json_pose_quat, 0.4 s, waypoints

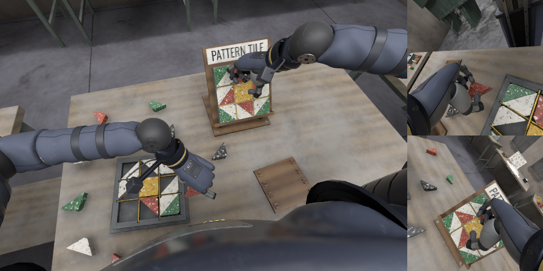R 460 -220 191, 0 0 -100, 87 50 0, 24, tips 16 20 106, 17 74 107, 6 44 74, -10 40 66, -22 39 60. L 239 -28 74, 1 0 -100, 68 73 0, 18, tips 17 -24 107, 17 -69 108, 6 -45 63, -10 -43 56, -22 -42 51. Base. Camera 114 -16 612, 47 -12 -88, -24 -97 0
{"right": {"position": [0.460, -0.220, 0.191], "rotation": [0.001, 0.499, 0.866, 0.002], "gripper": 0.024, "thumb": [0.016, 0.020, 0.106], "index": [0.017, 0.074, 0.107], "middle": [0.006, 0.044, 0.074], "ring": [-0.010, 0.040, 0.066], "little": [-0.022, 0.039, 0.060]}, "left": {"position": [0.239, -0.028, 0.074], "rotation": [0.003, 0.367, 0.930, -0.001], "gripper": 0.018, "thumb": [0.017, -0.024, 0.107], "index": [0.017, -0.069, 0.108], "middle": [0.006, -0.045, 0.063], "ring": [-0.010, -0.043, 0.056], "little": [-0.022, -0.042, 0.051]}, "base": [0.000, 0.000, 0.000]}

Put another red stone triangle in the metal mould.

{"right": {"position": [0.460, -0.220, 0.192], "little": [-0.021, 0.039, 0.060]}, "left": {"position": [0.261, 0.066, 0.077], "rotation": [-0.001, 0.396, 0.918, 0.000], "gripper": 0.003, "thumb": [0.018, -0.035, 0.102], "index": [0.019, -0.057, 0.103], "little": [-0.021, -0.041, 0.051]}}
